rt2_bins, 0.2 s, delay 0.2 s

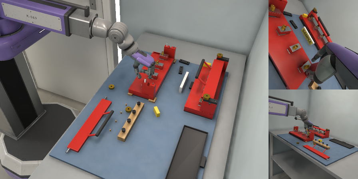R 695 128 107, 7 -16 -99, 92 40 0, 13, tips 15 25 122, 15 69 123, 6 36 86, -9 31 78, -18 32 69. Base. Camera 1029 -627 820, -33 64 -69, 89 46 0

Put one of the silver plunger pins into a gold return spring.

0 128 128 142 128 128 128 241 128 127 129 128 129 129 127 128 129 128 128 128 128 128 128 128 128 128
